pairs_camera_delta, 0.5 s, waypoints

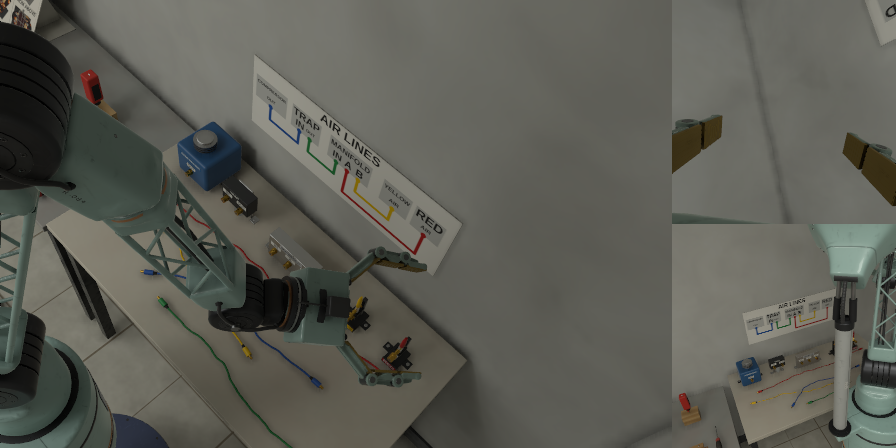R 148 172 1106, 90 17 41, 8 -97 22, 176. Base. Camera 2455, 14 -54 -83

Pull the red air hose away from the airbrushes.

position x=+17 y=+13 z=+53 rotation rx=+16.6 ry=+2.2 rz=+11.3 grip=-77 | base forward=+0 left=+0 turn_left=+0.0
